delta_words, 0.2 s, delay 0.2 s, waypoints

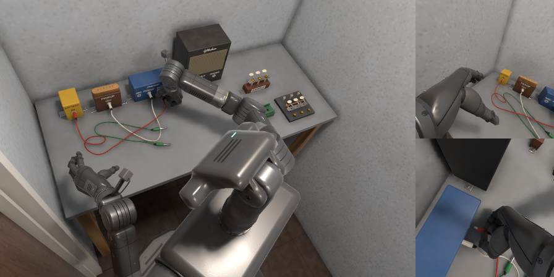R -29 1003 782, -56 83 1, 78 53 35, 0, tips 18 36 105, 19 55 107, 6 46 63, -10 43 56, -22 42 51. L -198 878 420, -1 60 80, 96 23 -17, 96, tips 15 12 123, 21 -106 124, 4 -106 125, -13 -107 122, -28 -104 102. Base. Camera 1854, 14 85 52, 99 -16 0

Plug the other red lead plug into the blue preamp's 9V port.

R up 1 tipaway 0t501506497i501494497m500499501r500499500l501499501 L left 1 tipaway 0 B500500500
